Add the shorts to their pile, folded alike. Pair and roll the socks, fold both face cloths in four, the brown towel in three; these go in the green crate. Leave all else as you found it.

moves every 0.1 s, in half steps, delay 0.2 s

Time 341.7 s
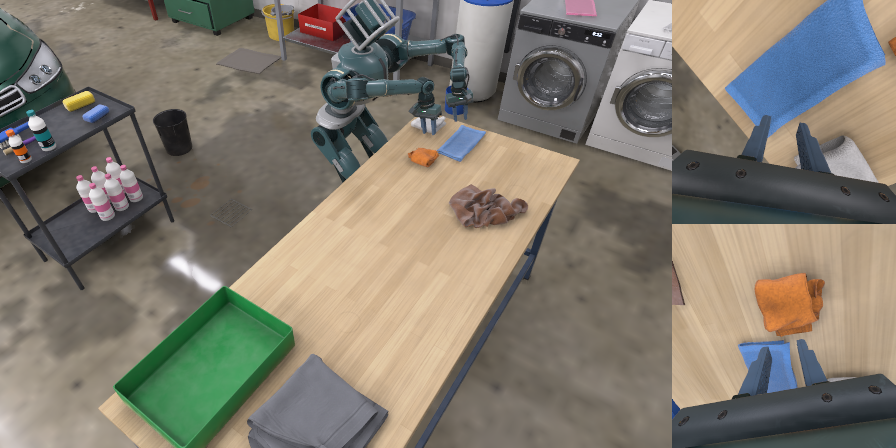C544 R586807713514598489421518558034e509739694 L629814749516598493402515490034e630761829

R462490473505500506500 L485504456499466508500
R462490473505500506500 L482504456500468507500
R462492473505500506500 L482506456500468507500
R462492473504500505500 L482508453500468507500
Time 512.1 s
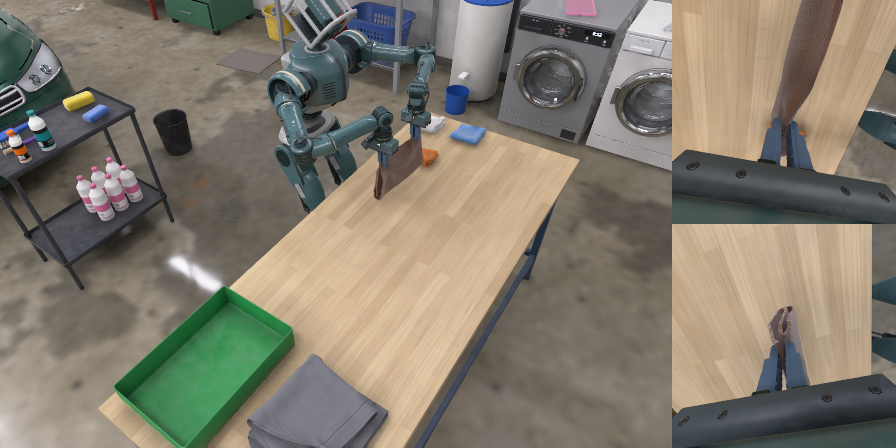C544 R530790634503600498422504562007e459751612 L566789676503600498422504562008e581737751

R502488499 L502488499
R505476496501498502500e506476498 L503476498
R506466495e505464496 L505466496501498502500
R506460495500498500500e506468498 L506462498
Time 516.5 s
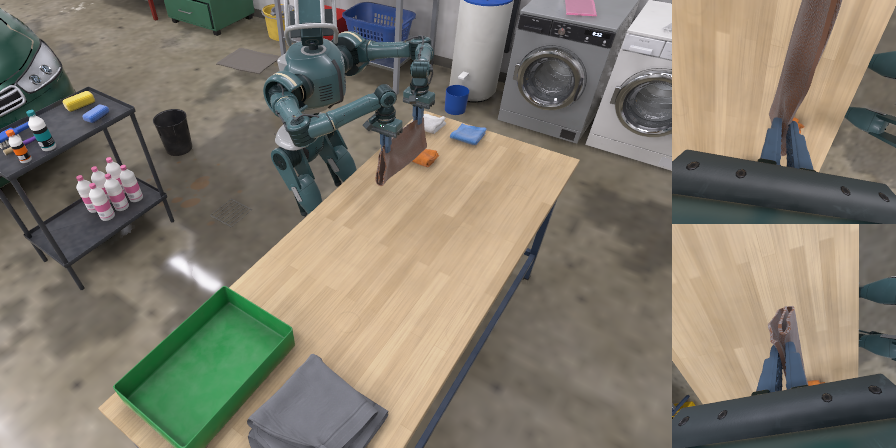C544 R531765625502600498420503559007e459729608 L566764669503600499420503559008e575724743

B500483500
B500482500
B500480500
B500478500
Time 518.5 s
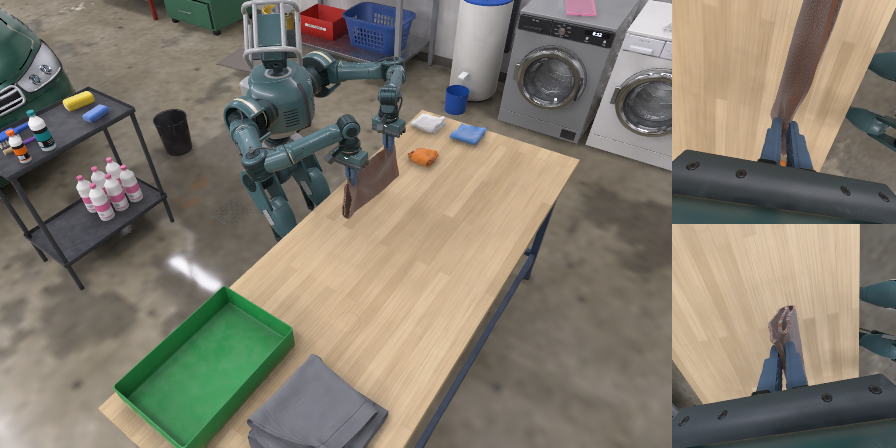C544 R499765580502600498420503559007e426729563 L533764624503600499420503559008e542724698

B501462500
B501461500
B501460500
B500461500
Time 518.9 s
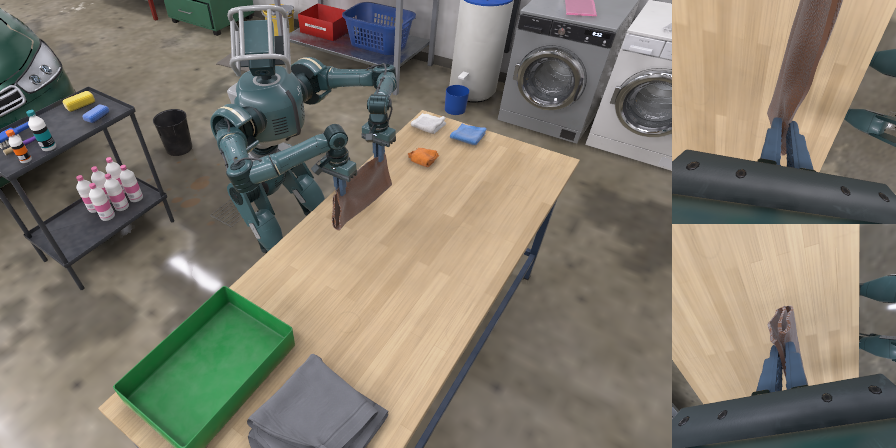C544 R489765567502600498420503559007e417729550 L524764611503600498420503559008e533724685

B500461500
B501460500
B501459500
B501459500
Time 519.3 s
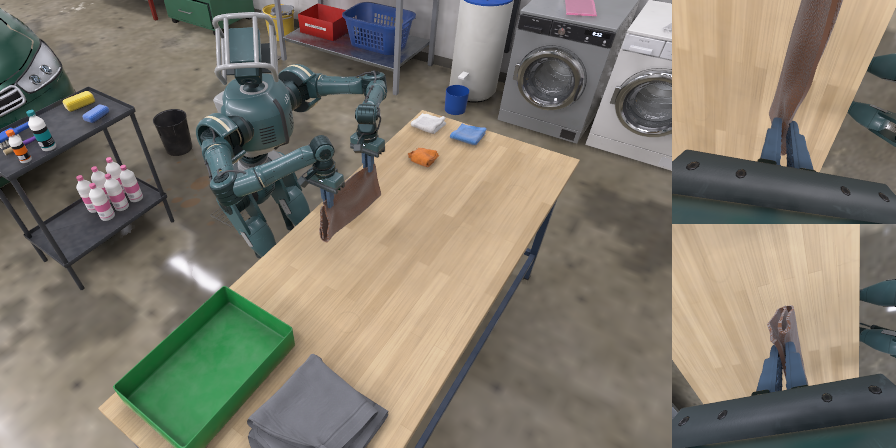C544 R478765551502600498420503559007e404729533 L512764595503600499420503559008e520724667

B500459500
B500459500
B501458500
B501458500
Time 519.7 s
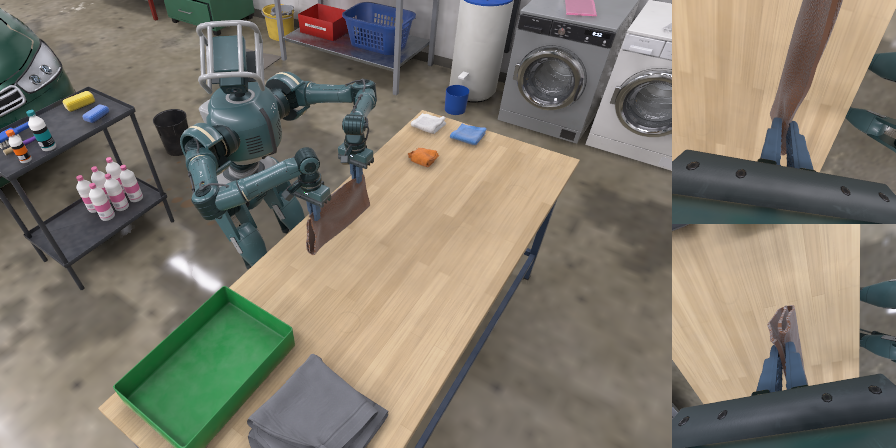C544 R468765538502600498420503559007e396729522 L503764583503600499420503559008e512724656

B501459500
B501459500
B501458500
B500458500
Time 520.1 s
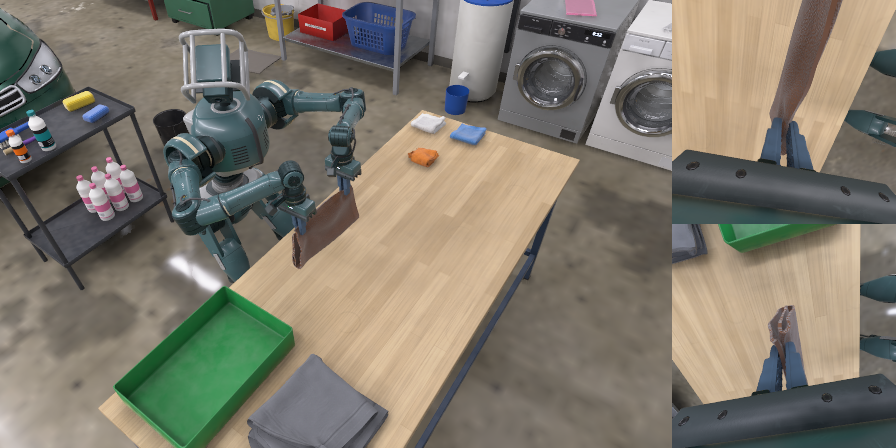C544 R458765524502600498420503559007e386729507 L493764568503600499420503559008e502724642

B500458500
B501459500
B501460500
L502500500 B501461500
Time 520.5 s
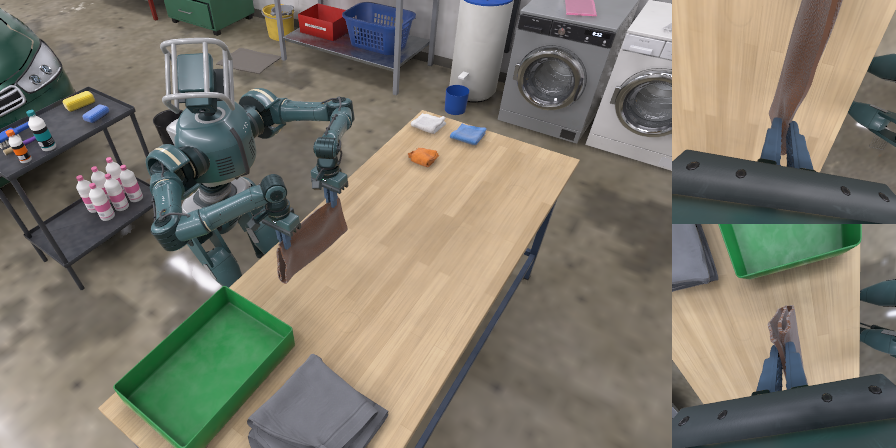C544 R447765509502600498420503559007e375729493 L482764553503600499420503559008e491724627

B500461499
B500460499
B500461500
B501462500
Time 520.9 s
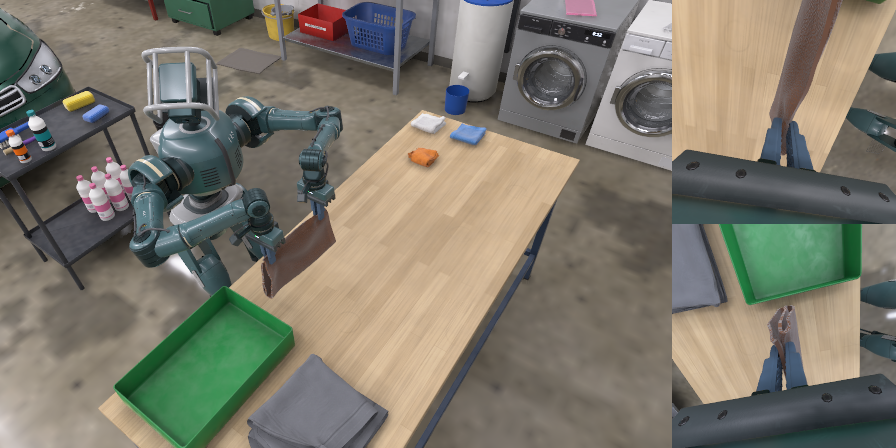C544 R437765495502600498420503560007e365729479 L472764539503600499420503559008e481724613

B501462500
B501462500
B501464500
B501465500
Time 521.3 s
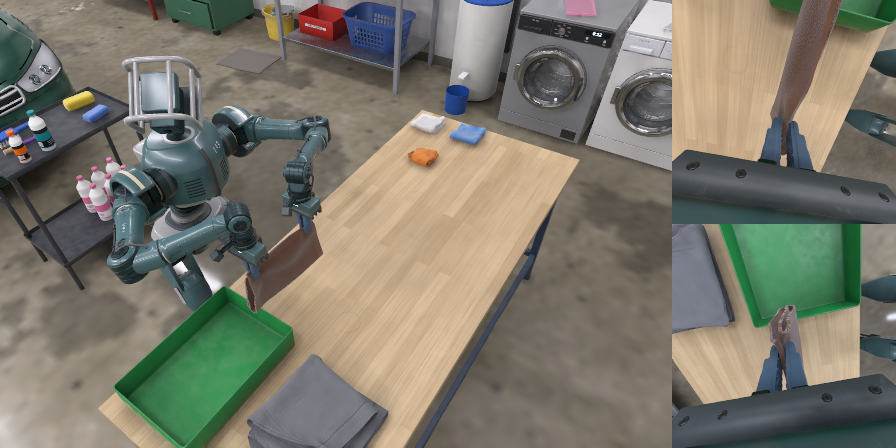C544 R427765482502600498420503560007e354729465 L462764526503600499420503560008e471724599

B500465500
B500466500
B500467500
B501468500
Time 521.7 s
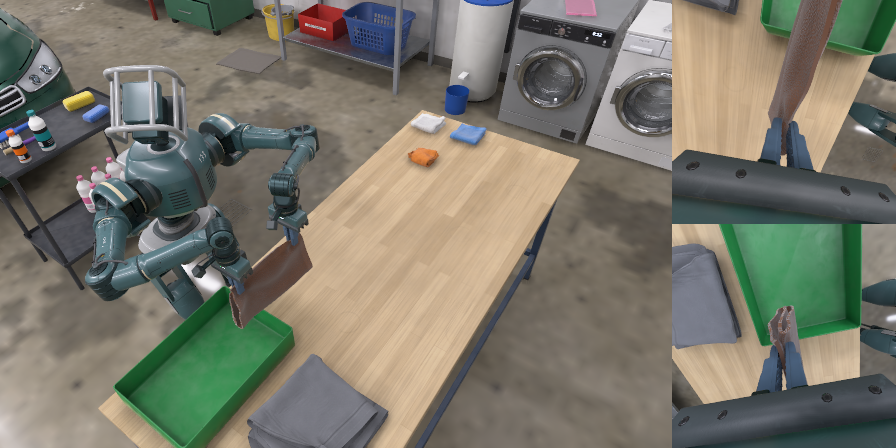C544 R418765469502600498420503560007e345729452 L453764513503600499420503559008e462724587

B501469500
B501470500
B500471500
B500472500
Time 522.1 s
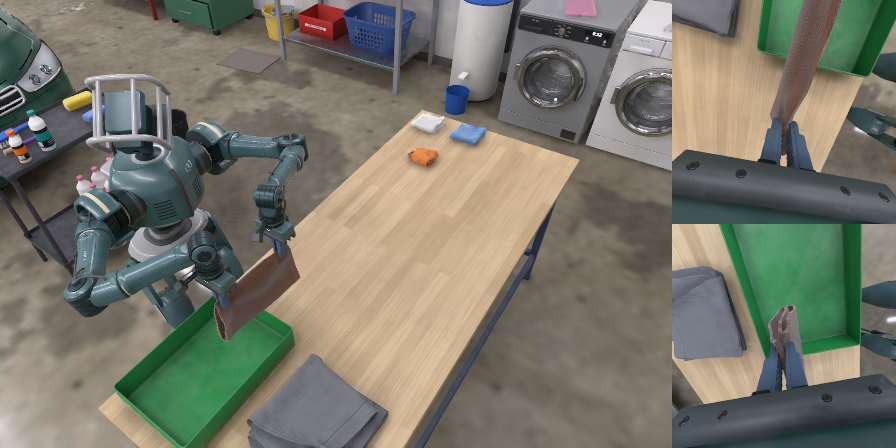C544 R409765458502600498420503560007e337729441 L444764502503600499420503560008e453724575

B500473500
B501474500
B501475500
B500477500
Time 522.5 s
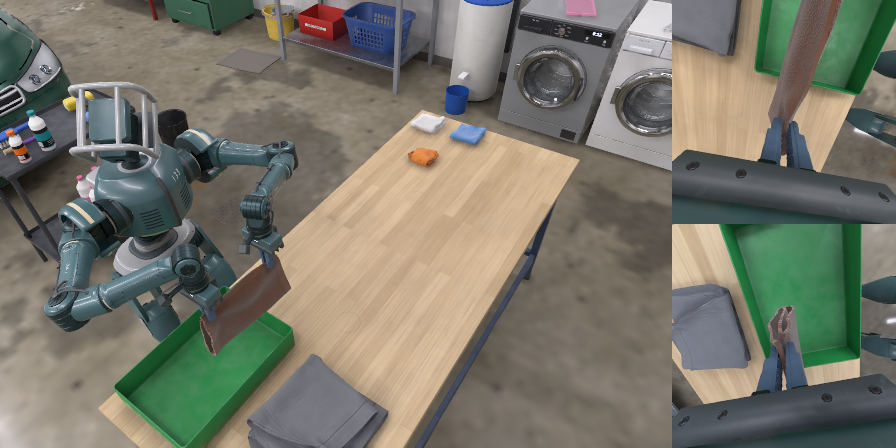C544 R402765448502600498420503560007e330729431 L437764492503600499420503560008e446724566

B500478500
B500479500
B500480500
B500482500
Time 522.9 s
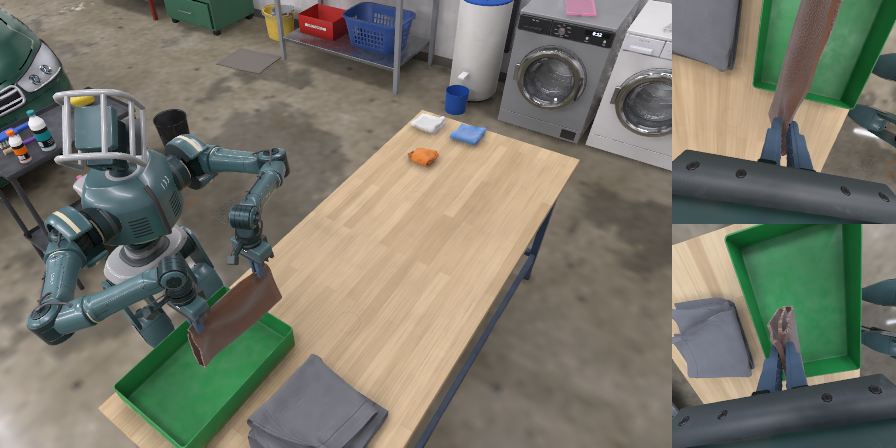C544 R396765440502600498420503560007e324729423 L431764484503600499420503560008e440724557

B501483500
B501485500
B500486500
B500487500
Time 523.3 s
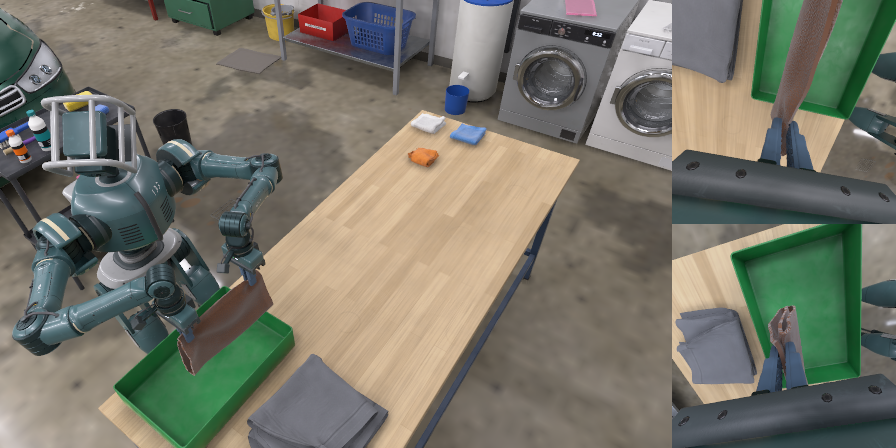C544 R391765433502600498420503560007e319729416 L426764477503600499420503559008e435724551

B500489500
B500490500
B500492500
B500493500
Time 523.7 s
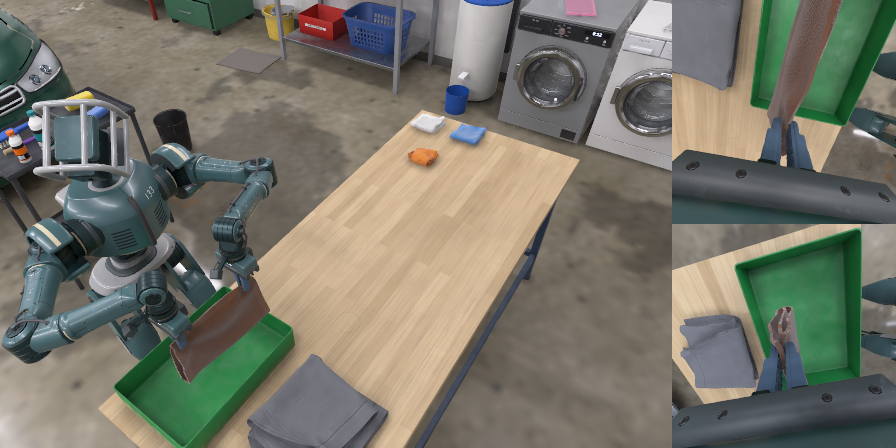C544 R388765428503600498420503560007e316729412 L423764472503600499420503560008e432724546

B500494500
B500496500
B500498500
hold
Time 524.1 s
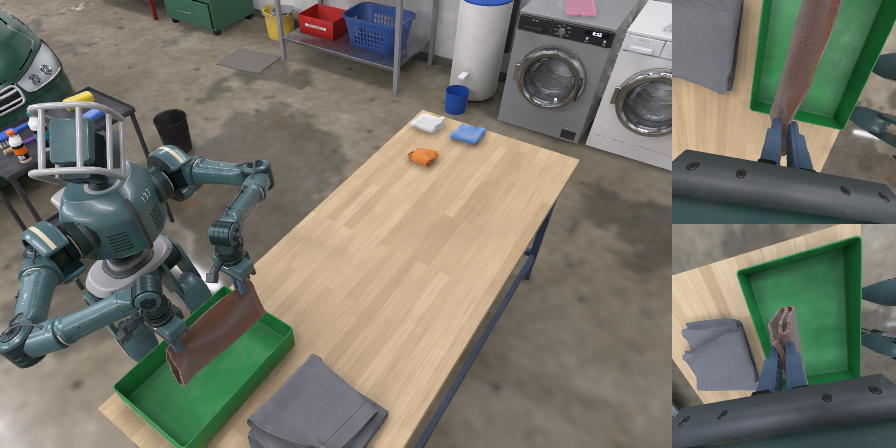C544 R386765426502600498420503560007e314729409 L421764470503600499420503560008e430724544

hold
hold
hold
E510501
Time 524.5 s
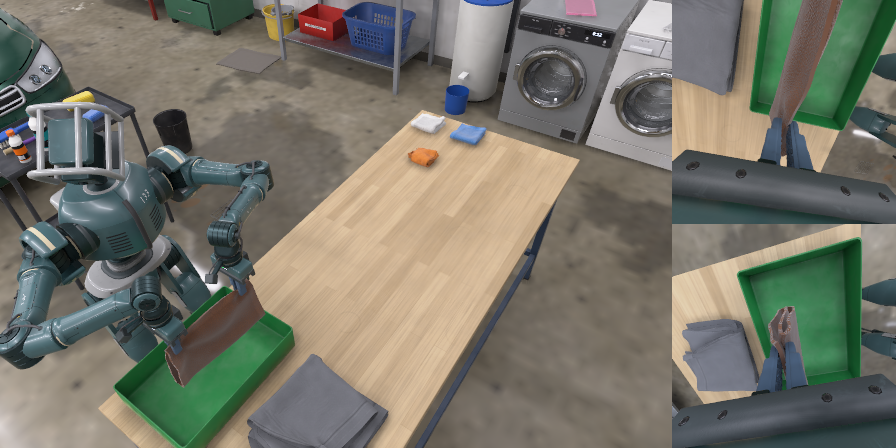C544 R386765425502600498420503560007e313729409 L421764470503600499420503559008e430724543

E533502
E567504
E599506
E621507
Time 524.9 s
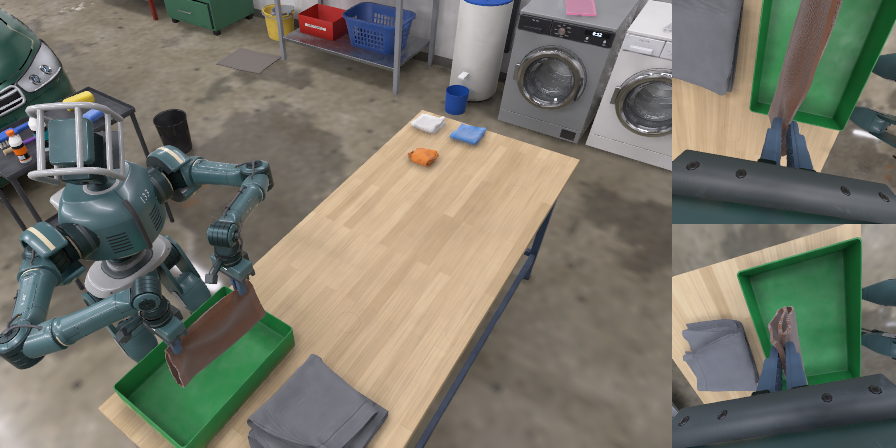C544 R386765425502600498420503560007e313729409 L421764470503600499420503560008e430724543

E628508
E620507
E596506
E560503
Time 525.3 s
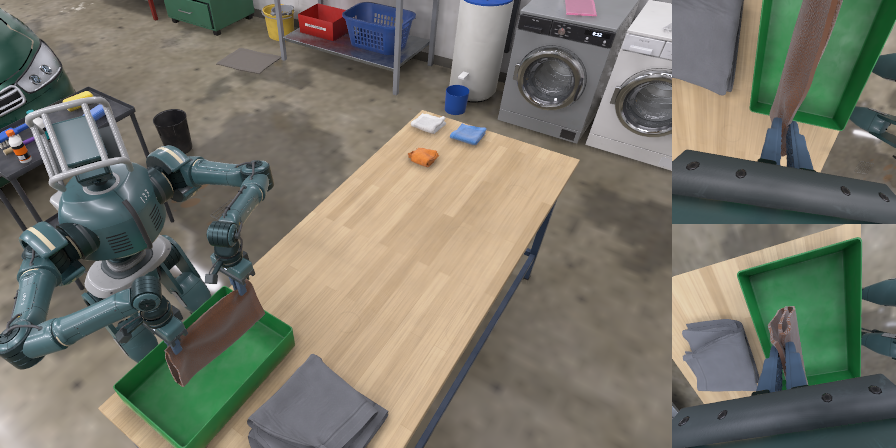C544 R386765425502600498420503560007e313729409 L421764470503600499420503559008e430724543

hold
hold
hold
hold
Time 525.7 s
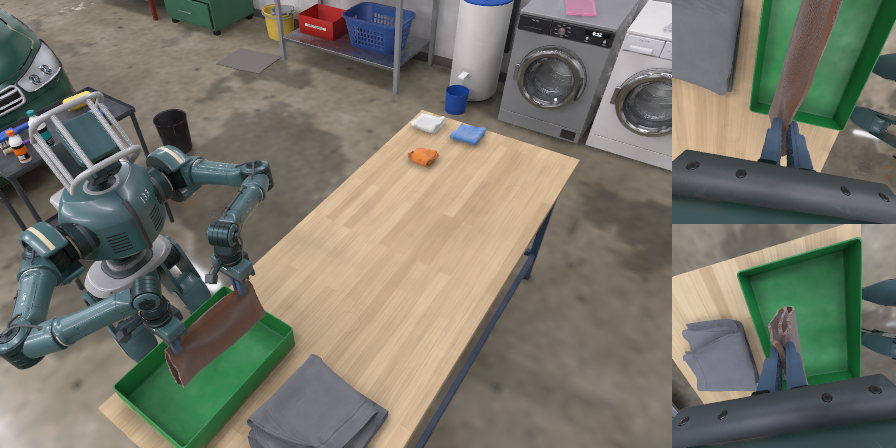C544 R386765425502600498420503560007e313729409 L421764470503600499420503559008e430724543

hold
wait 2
R502500493 L502500493
R503500485 L501500486
R503502482 L503502482
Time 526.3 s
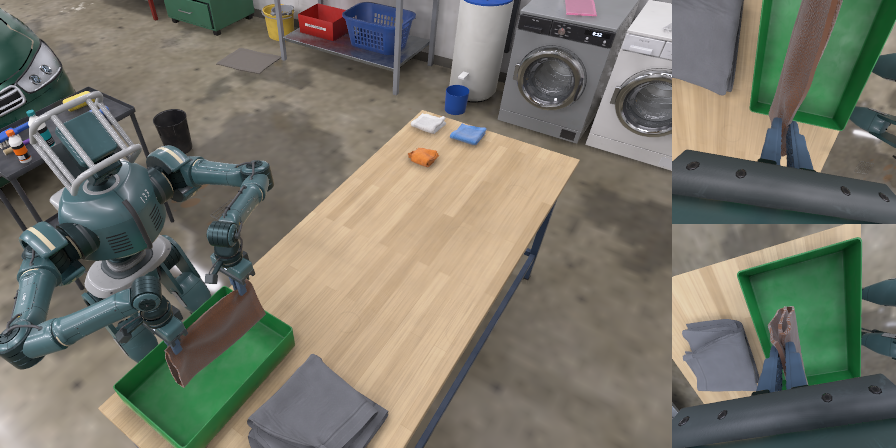C544 R386765425502600498420503560007e313729409 L421764469503600499420503559008e430724543

R503502482 L503502482
R505502481 L503502482
R503504479 L502504480
R503506479 L503506479
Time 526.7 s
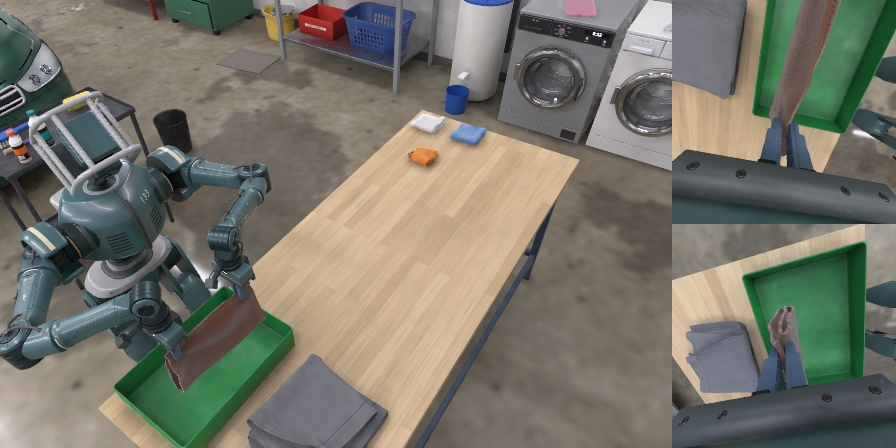C544 R387765421502600498420503560007e313729409 L421765466503600499420503559008e428724540

R503506479 L503506479
R503506479 L503506479
R503508479 L503508479
R503510479 L503508479
